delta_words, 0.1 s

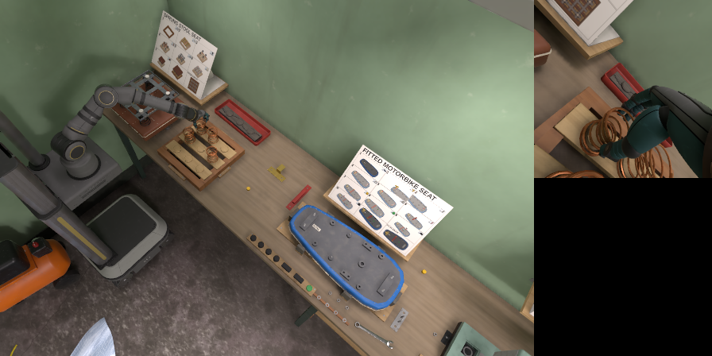R -249 1405 1136, 0 100 0, 67 0 74, 47, tips 12 6 105, 18 65 105, 4 66 105. Base. Camera 1515, 6 86 50, 100 -7 0

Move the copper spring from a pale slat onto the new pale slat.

R up 17 near 1 close 15t501515499i499489498m500493499 B500500500
